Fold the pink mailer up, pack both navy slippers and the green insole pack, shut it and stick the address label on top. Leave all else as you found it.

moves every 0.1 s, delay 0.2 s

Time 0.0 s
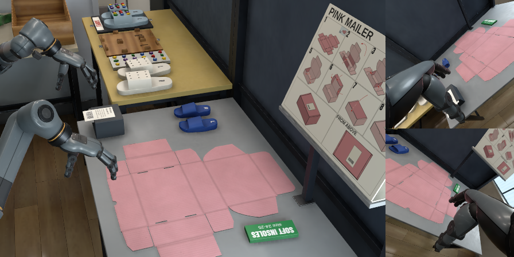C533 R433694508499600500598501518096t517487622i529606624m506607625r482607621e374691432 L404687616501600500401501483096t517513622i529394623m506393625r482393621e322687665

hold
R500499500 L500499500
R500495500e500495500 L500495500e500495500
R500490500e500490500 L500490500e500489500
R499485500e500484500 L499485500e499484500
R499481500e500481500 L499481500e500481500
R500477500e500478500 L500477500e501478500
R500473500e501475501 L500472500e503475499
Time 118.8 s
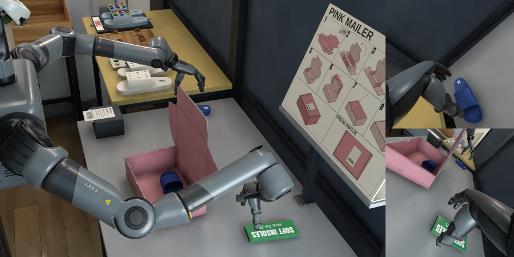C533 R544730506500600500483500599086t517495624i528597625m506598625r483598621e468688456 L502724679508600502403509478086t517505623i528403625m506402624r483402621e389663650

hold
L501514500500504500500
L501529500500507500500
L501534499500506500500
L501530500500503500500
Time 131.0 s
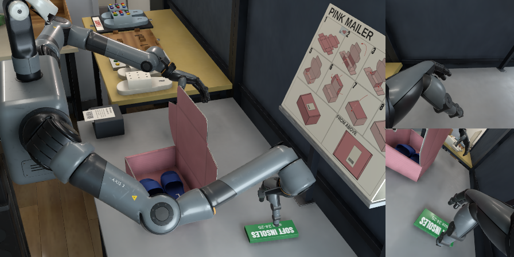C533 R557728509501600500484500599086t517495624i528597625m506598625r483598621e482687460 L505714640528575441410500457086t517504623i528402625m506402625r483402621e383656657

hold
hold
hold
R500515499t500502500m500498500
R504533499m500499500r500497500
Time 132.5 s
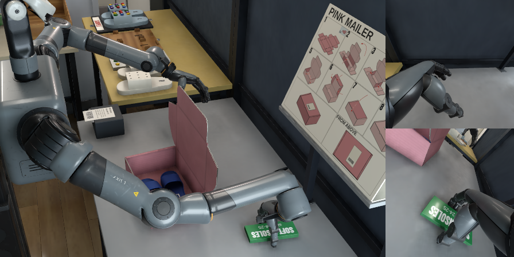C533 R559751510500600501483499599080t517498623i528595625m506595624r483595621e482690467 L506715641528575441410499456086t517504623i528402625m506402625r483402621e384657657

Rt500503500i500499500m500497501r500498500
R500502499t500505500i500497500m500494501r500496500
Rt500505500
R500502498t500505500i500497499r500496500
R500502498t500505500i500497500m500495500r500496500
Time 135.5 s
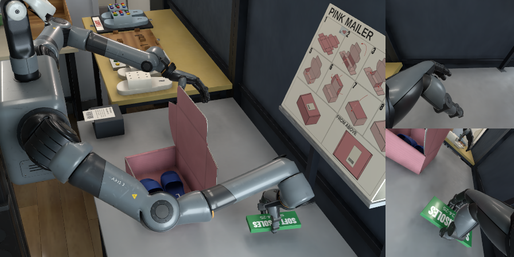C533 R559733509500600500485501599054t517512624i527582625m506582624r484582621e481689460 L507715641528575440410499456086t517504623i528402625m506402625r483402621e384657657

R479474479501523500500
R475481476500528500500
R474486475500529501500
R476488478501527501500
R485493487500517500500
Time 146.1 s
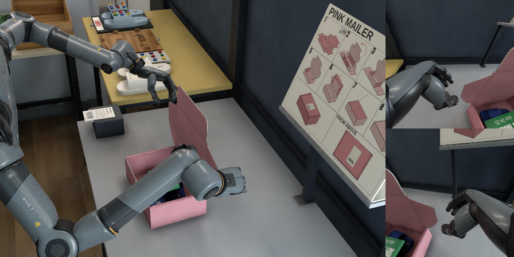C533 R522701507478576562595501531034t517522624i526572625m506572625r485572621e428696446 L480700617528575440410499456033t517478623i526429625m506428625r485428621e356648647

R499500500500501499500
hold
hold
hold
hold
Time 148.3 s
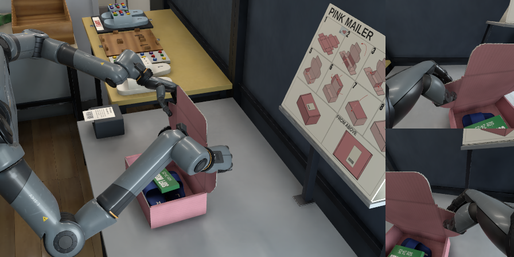C533 R515700528480576562595501531004t517535624i524554626m506557625r486561621e426700454 L488699596528575440410499457007t517467624i524443625m506445625r487445622e366662643

Rt500502500i500497500m500497500r500495500 Lt500495500r500501499
R498500499500503500500t500506498i500495499m500500499r501491500 L498500499500496500500t500498499i500502499m500501499r500501500
R495501498500507500500t501512496i499491497m500498498r501490500 L495500497501492500500t500492497i500504498m500503498r500501499
R492501498500515500500t502516494i499489496m500497498r500497499 L493500495501484500500t501487495i499506497m500505497r500502499
R490501498500522499500m500497498r500496498 L492500494501477499500t501485495i499507497r500503499e495528489
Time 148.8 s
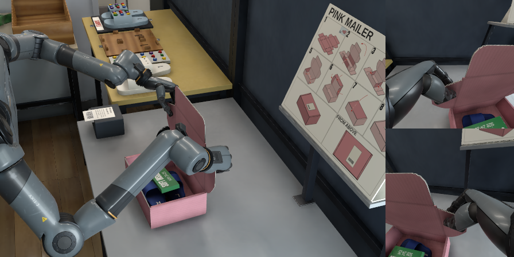C533 R514700528483576563597501526000t517536624i524551625m506554624r487553622e424701454 L487699596531576443413499452000t517465623i524448624m506447625r487446621e365664642

R489501499500527499500t502517494i499490496m500497499 L493499493500473499500m500506497r500503499e500531485
R489501500501528500500r500496498 L494499492500472499500r500504498e507531482
R489501502501529500500r500495498e476510514 L494499491500472499500t503486495r500505498e514530480
R489502503500529500500e485506507 L495500490500472499500e520529477
R490502504501528499500e492504506 L497500489500472499500e526526475
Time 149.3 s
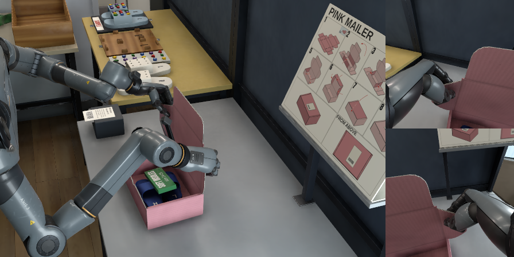C533 R509700527518576563596499473000t516537624i524550625m506554624r487555622e410708461 L484699593556576467449501414000t516464623i524450624m506447625r487445621e366679634

R490501506502527500500e500501505 L498500488499472499500e530523473
R491502506504523505500e509498503 L498500489494477500500
R493502506508519509500e510497508 L499501490488482500500
R494502506511517510500e509497509 L499501491485484499500
R494502506512515509500e509497505 L499501492485485499500
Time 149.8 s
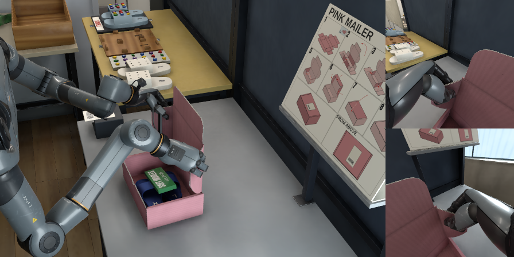C533 R506700527538574556578507438000t516538623i524551625m506554624r487554622e411708463 L482699590566574485486493401000t517463623i524449624m506448625r487447621e377690622

R496502505508509506500e507498502 L501500494490491499500
R499501503503503503500 L502500495
R499501503 L501500497499500500500
hold
hold
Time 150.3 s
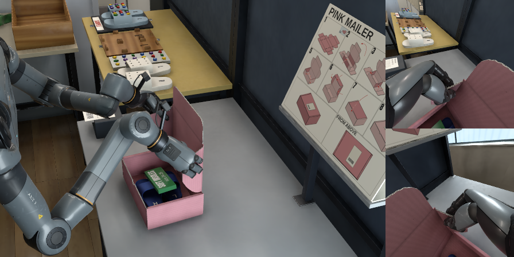C533 R505700528540571558567520428000t517537624i524551625m506553624r487553621e413707464 L482700589569571485501479402000t517463623i524448624m506448624r487448620e379694616

R489500503506499503500t502512496i499492497r500498499 L495502493500495499500
R479500502512498505500t501504499i500497499m500499500r500499500e484505492 L489505489500490498500
R480499501517496506500t500499500i500500499m500501500r500501500e483504485 L489504488500487498500e504513478
R486499502521495507500t500499500i500500499e483503486 L493504488500486498500e506516470
R489501501522493507500t500500499i500499499m500500499r500500499 L496505487500487497500e505516468
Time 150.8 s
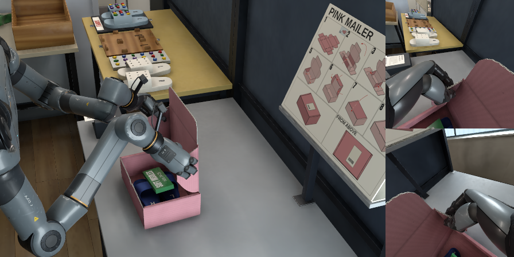C533 R499700528536564568567533433004t517535624i524555626m506556625r487556622e408709461 L478700587572569495513480403000t517463623i524448624m506447624r487448620e379697611

R488502500521492504500t500501499i500499499m500498498r500500499 L495506488500489497500e500515470
R485504499518493501500t501501499i500502499m500500498r500503498 L492508488500493496500e493514473
R482506498514494499500t501497498i501509497m500505498r500503497 L490510488500496495500e486514478
R482508497510496496500t501496498i501512497m500506497r499510498 L488512488501498495500e480513482
R483510496506498495500t501495498i501510497m500504498r499508500 L488513489502500495500e476512484
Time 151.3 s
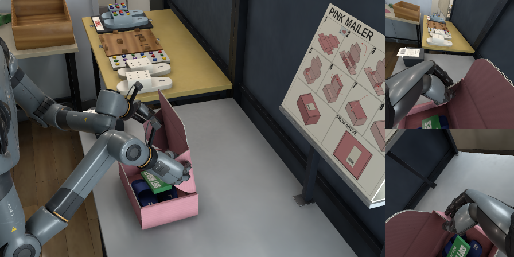C533 R492701527525541588571554454021t517527624i525563625m506566625r486561621e393711454 L473702584577563511530479407000t517463623i524447624m506447625r487448620e376705597

R485511496504499495500t500498500i500505500r500505501 L489514491502501495500e474510486
R486512496503499495500t500501501i500499501r500500501 L490514491502502495500e474509487
R488512496502498495500i500496502m500498500 L491515492502504496500t502487496i499509496r500501500e473507489
R490511493502496495500m500497501 L492515493503505496500e472506491
R497505480500495496500m500496500 L493514495503505497500e475503495
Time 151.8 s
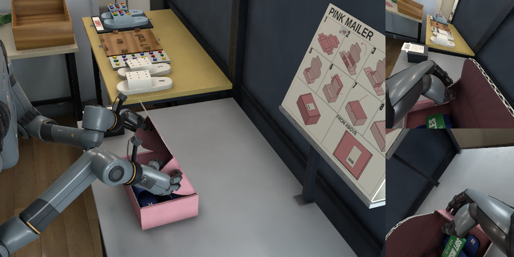C533 R483706524527532591578548460030t517524624i526570625m506572624r485569621e377709449 L465708581584553512527480406000t518463623i524447624m506447625r487448620e363710591

R504498468495494497500 L494513495502505498500e479501498
R511494472486489495500m500497500e522488465 L496510496502504498500e484501497
R516496483478483493500t500502500m500499501e540487467 L498508498i500506498r500503499e488502495
R518497492474480491500e549483469 L500506499500501500500
R517498494473480491500e550478471
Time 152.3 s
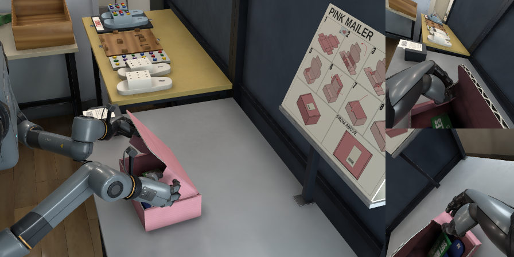C533 R485706513515547587588534467027t517525624i525568625m506568624r486568621e383703433 L463711579587549510521483404000t518464623i524449624m506448625r487447621e352711589

R516498494474480491500
R516498495474480491500
R516498497475479490500
R515500500476477490500
R514501504478475490500
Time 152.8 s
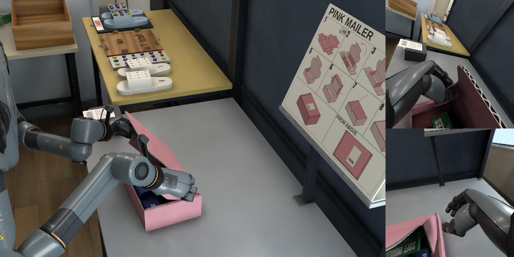C533 R494707508496585552600506498026t517525624i525568625m506568625r486568621e408690420 L462711579587548510521482404000t518464623i524449624m506448625r487447621e352711589

R513502508480473490500
R512504514484471491500
R511505519488470492500 Lt501486495r500504498
R510506524491468493500
R509506526493467493500
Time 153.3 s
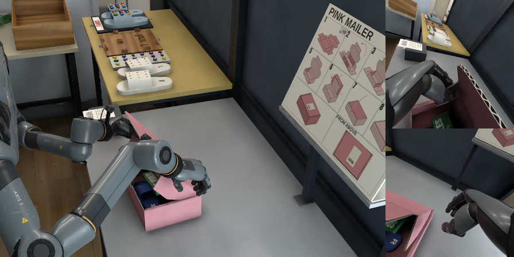C533 R500710514493598519587496549026t517525624i525568625m506568625r486568621e426678420 L462711579587548510521483404000t518464623i524449624m506448625r487448621e352711589

R509506527493467493500
R508507527493467494500
R505507530494467494500
R501506534495466495500
R494505540497467496500
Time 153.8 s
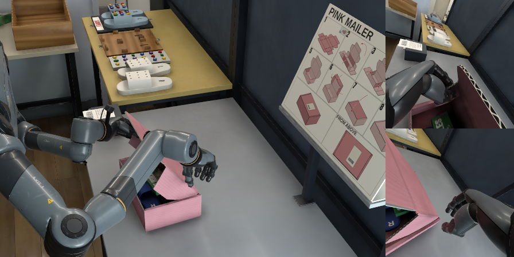C533 R504714528498600503541498591026t517525624i525568625m506568625r486568621e442672431 L462711579587548510521483404000t518464623i524449624m506448625r487448621e352711589

R488505546498468498500
R482505550499469499500 Li500505498
R480504549500472499500
R482506532500481500500
R485508513500490500500
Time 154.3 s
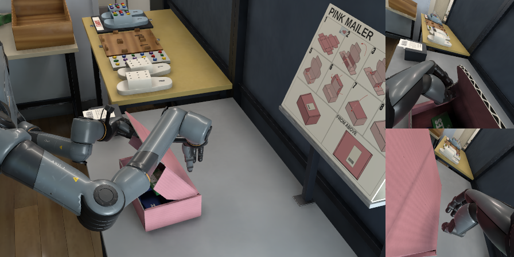C533 R497716552500600500486500599026t517525624i525568625m506568625r486568621e453671453 L462711579587548510521482404000t517464623i524450624m506448625r487448621e352711589

R491506502
hold
R500501500
hold
hold
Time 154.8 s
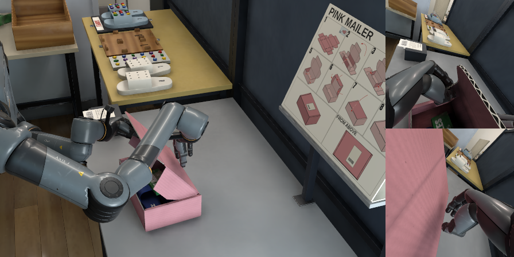C533 R494718554500600500481500598026t517525624i525568625m506568625r486568621e453672456 L462711579587548510521482404000t517464623i524449624m506448624r487448621e352711589

hold
hold
R502501500
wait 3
R499501497 L501504500t500492498i500502500m500503499r500502499
R497501494 Lt500499500i500501500m500501500r500501500
R496502493 L501503501t500501500i500499500m500499500r500499500
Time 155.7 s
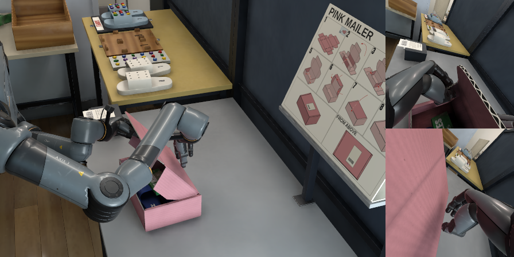C533 R494718553500600500481500598026t517525624i525568625m506568625r486568621e453672456 L462711579587548510521482404000t517464623i524449624m506448625r487448621e352711589

R497502493 L499502500t500501500i500498500m500498500r500498500
L488495498t500501500i500497500m500497500r500497500
L476487495t500502500i500497500m500497500r500497500e479500493
L471480492503502501500t500508499i501489500m500489499r499492499e475500488
L473477487507504503500t500514499i501484500m500488499r499488500
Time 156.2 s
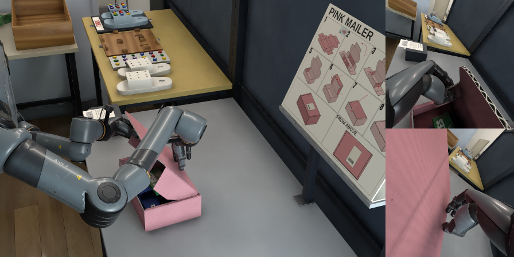C533 R493719551500600500481500598026t517526624i525568625m506568625r486568621e452673453 L459710579587549509520482404005t517467624i524447624m506445625r487445621e347711588

L484476480516509506500t500511500i501484501m500487500r499490500
L495475474524514509500t500505501m500491501r499490500
L501475471528517511500
L501475471529517511500t500499500e516501503
L501474471529517511500e515501500
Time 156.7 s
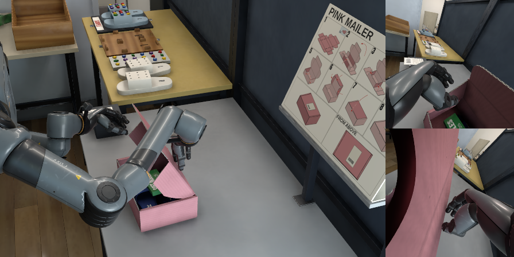C533 R493719551500600499481501598026t517526624i525568625m506568625r486568621e452673453 L449696567582556511501517401034t517479624i526429625m506429625r485429621e348711589

L503474471528517510500
L507474473528517510500
L512475476528517511500
L517475477528518511500e535495508
L519476478528518511500e537492508
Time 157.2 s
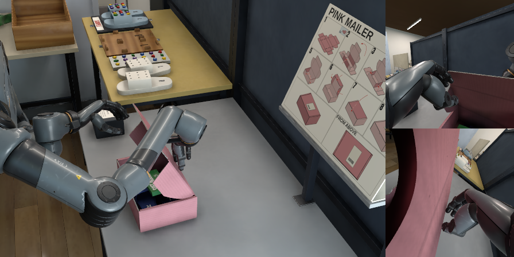C533 R492719551500600499481501598026t517526624i525568625m506568625r486568621e452673453 L451683553575563519466561429034t517479624i526428625m506428625r485428621e360710590

L519476478529517511500e536491506
L517477480527516510500e533490504
L511485488516510506500
L503494496505504502500
hold
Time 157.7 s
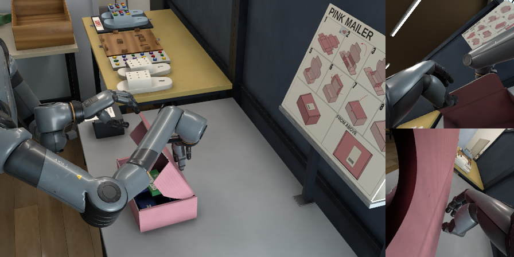C533 R493719551500600499481501598026t517526624i525568625m506568625r486568621e452673453 L459671543571564529442577474034t517479624i526428625m506428625r485428621e378706591

hold
L500501501
hold
hold
L510504504499501503500t500494500i499506500m500506500r500504500
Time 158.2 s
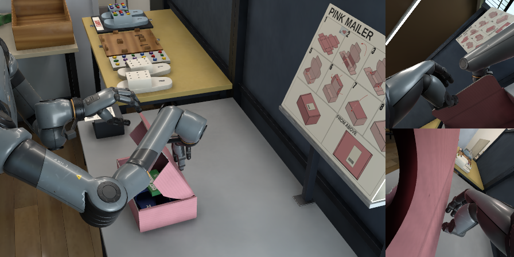C533 R492719551500600499481501598026t517526624i525568625m506568625r486568621e452673453 L460671543571564529441577476034t517479624i526428625m506428625r485428621e377706592

L519509508498503506500
L518514508i499506500m500506500r500504500
L513519506499501501500t500496500i499506500m500506500r500504500
L510521505t499496500i499506500m500506500r500504500
L509520504i499506500m500506500r500504500e496498509
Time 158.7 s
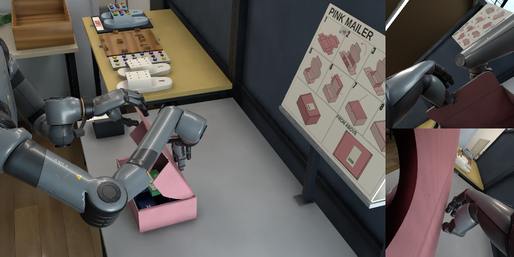C533 R493719551500600499481501598026t517526624i525568625m506568625r486568621e452673453 L466676545568568526436573476022t517473624i525435625m506435625r486432621e376706594

L505512502t500496500i499506500m500506500r500504500
L502504501t500496500i499506500m500506500r500504500
Lt500495500i499507500m500506500r500504500
Lt500495500m500506499r500504500
Lt500495500i500503499m500501499r500504500
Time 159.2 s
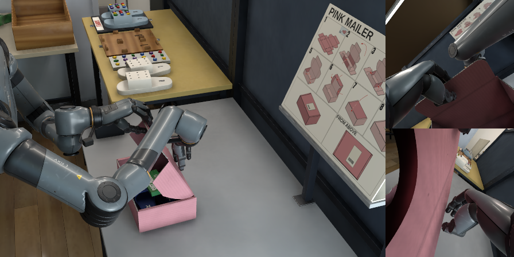C533 R493719551500600499481501598026t517526624i525568625m506568625r486568621e452673453 L470682546569568525436573476005t517466624i524445626m506445625r486439621e375705596

Lt500495500r500504500
Lt501489496i499509497m500505498r501508500
L499500499501500499500t503478490i499517493m500510496r501509500
R503501500500501500500 L495503498504500491500t504469484i498523490m500513494r500505498
R507503500500502500500 L492506497507500483500t505469484i498520490m500510495r500506497
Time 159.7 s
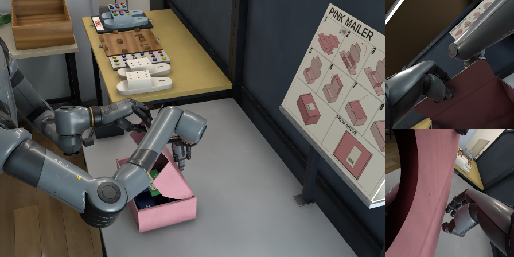C533 R493719551500600500481500598026t517526624i525568625m506568625r486568621e452673453 L469682546569568525436573476000t517463624i524447625m506447625r487446621e375705596

R511512503500502500500 L491509497508500480500t505468484
R514522507500501501500 L491510497508500480500r500504498
R514529512499500507500 L493512497508500480500t505469485i498520491
R510530514498500512500 L494512497508500479500e506493511
R503525510499500508500 L495512498508501479500
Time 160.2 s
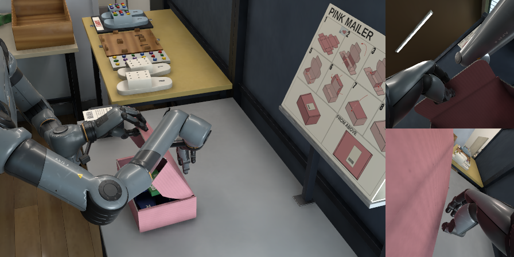C533 R498726553498600499484500599026t517526624i525568625m506568625r486568621e453674461 L466685545585541532462591486000t516462623i524449625m506448624r487447621e372703604

R498517503 L496511498509501479500
R496507498500501500500 L495512498509500480500
R496501497 L495512497508500481500
R497499498 L495513498505500487500
R498499499 L495514498502500494500
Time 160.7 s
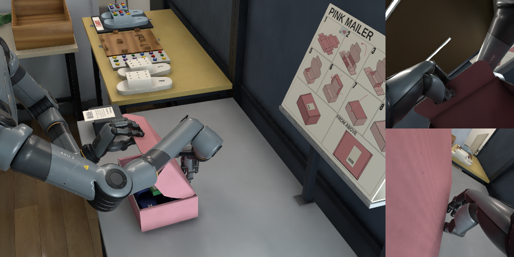C533 R498735555488599498484500599026t516526624i525568625m506568625r486568621e453675467 L463690544594499535500600500000t516462623i524449625m506449624r487447621e376701605

L494514498
L495515498
R499499500 L497516499
L499516500
L500516500
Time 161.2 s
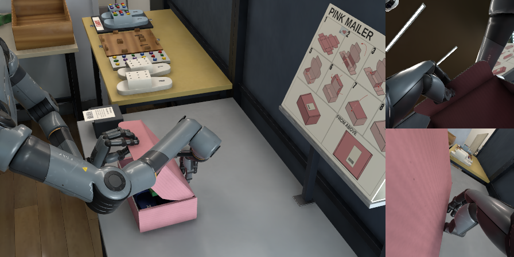C533 R497735555488599498484500599026t516526624i525568625m506568625r486568621e452676466 L459697543594493534506600502000t516462623i524449625m506448625r487447621e376703603

Rt502500499i500500499 L500516500500499502500
L501511501
hold
Rt503499500 L504504502
Ri500499500
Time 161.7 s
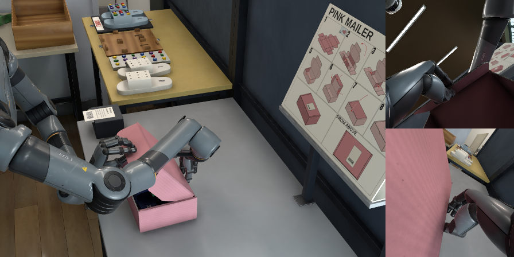C533 R497735555488599498484500599026t516526623i525568624m506568625r486568621e452676466 L458702542594493535507600502000t516462623i524448625m506448624r487448620e375704601

Rt502501500 Lt506469485i498521490
Rt501505500i500498500m500498499 L504505502t505476490i499516493m500507497r500502499
R500498499t501507499i500497499 L501509501498500506500t501492497i500506498m500503499r500501500
R501497498 L499514500496501509500t500501500i500499500m500499500r500499500
R501496499t501503500i500498500 L500517500496500512500i500499500r500499500
R501494498500500499500t501499500i500499500m500501500 L504517501495500513500t500501500i500498500m500500499r500499499
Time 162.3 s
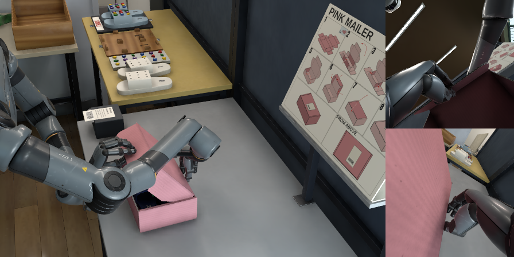C533 R498734555488599498484500599019t516531622i525567624m506566624r486568621e452675466 L457704542594498534502600500002t516464623i524446626m506446625r487447621e373704601

R499487492501500493500t501497501 L506515502495500514500t500500499m500502498r500499499
R495482487502500489500i500499500 L506514503495500515500t500501499i500496500m500500498r500496500
R488480487502500492500t501497501 L505513503495500514500t501504498i501494496m500496498r499494499
R483481491t500496501i500498500m500501501 L505512503494500513500t501508498i501487497m500491498r499489499
R484485494 L503512502495500513500t501514498i502482495m500489497r499487500
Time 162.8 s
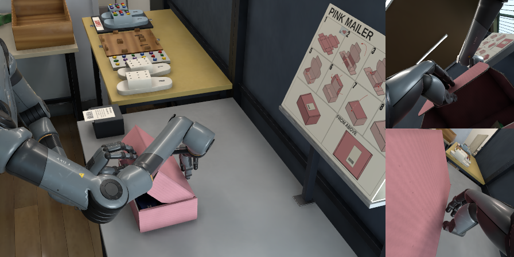C533 R495726550501600500485500599022t517529623i525568625m506567624r486568621e451675455 L458712542592523533479597492026t516476624i525434626m506431625r486439620e368705601

R486489495 L501513501496500512500t501515499i502483497m500488497r499484501
R488495495 L498515500495500511500t500506501i501494500m500492498
R490501496e499498493 L494516498495500512500t500499501i500501502m500496500e492502498
R491505497 L493517498495500513500i500504502
R493508498t501499500 L493518498495500514500i499505502m500503502
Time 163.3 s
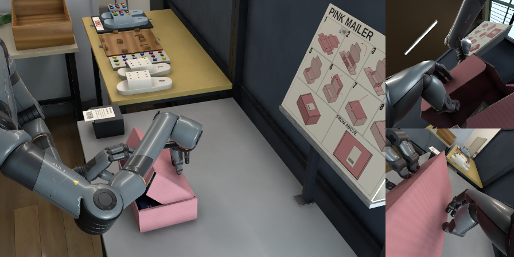C533 R490722548501600501485499599025t516526624i525568625m506568625r486568621e450674449 L455719541585543530459590485053t517487623i527418624m506416623r485422621e363706601

R495508498 L493517498495499514500i500505501m500505502
R495508498t501499500 L493517498495499513500t500499500
R496508498 L493516498496500510500
R495507498 L493516498497500508500m500501500
R495506498 L494515498
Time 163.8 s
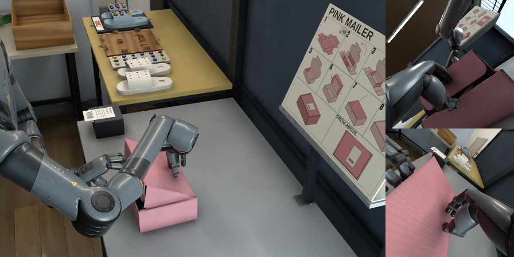C533 R488724548500600501485499599026t516526624i525568625m506568625r486568621e449675448 L451727539575561527443580479046t517485623i526424625m506422624r485421621e357708599

R495506498t501499500 L495515498i500498500
R497505498 L498510499
Li500497500
Li500497500
Li500496500
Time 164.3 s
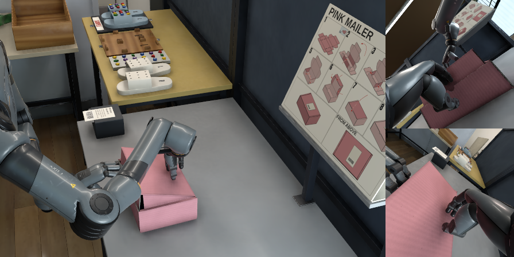C533 R486725547500600501485499599026t516525623i525568625m506568625r486568621e448676447 L448733538573564526440577478045t517485623i526424624m506422624r485421621e355708598

R498502499i500500499 L499500500t500497500i500502500m500502500r500503500
R492495497 L486496496t500492500i500504500m500508500r501509500
R486487494t502499500 L472493494t500490500m500510500r500505500
R479483491500501499500t501500500i500501500 L467492510502498500500t500496500i500505500m500504500r500505500e482494514
R472484489t500501500i500500501 L468494532503496500500t500497500i500504500m500503500r500504500e479488527
R468489489t499501500i500500501 L473496549504495500500t500501500i500499500m500500501e477481536
R469493489 L477497558505495499500t500494499i500502500m500503500e477475538
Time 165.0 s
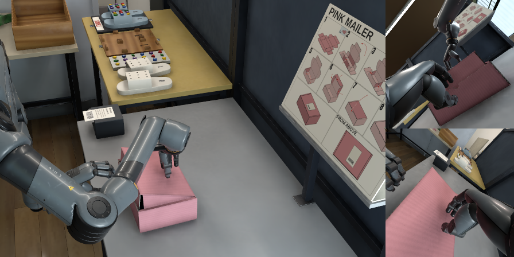C533 R479720544501600500486500599027t518525623i525568624m506568625r486568621e445675440 L437731541572563529440577479031t517477623i526429625m506430624r485429621e347706604

R476502491 L479498561506494499500t500499500m500501500e478471538
R483512493 L478498559505494499500t500496499m500502499e479468535
R489518496 L477499558505494499500t501490498i499507499m500504499e480466532
R492522497 L474499558505494499500t500499500i500501500m500501500e480463529
R494527498 L469501556505495499500t499503501m500499500e480461525
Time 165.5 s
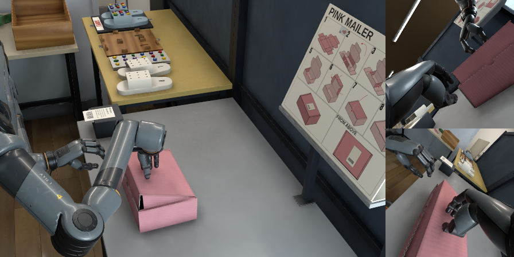C533 R466721540501600500486500599026t517526623i525568625m506568625r486568621e440676433 L425729573569560540443580480024t517473623i525432624m506433624r486432621e336689624

R496527499 L466502554505495499500e482461521
R498520499 L463503552505495499500e484462517
R500510499 L462504551505495499500
Ri500501500m500501500 L462505551504495500500t500501500
R500507499 L464505552504495500500
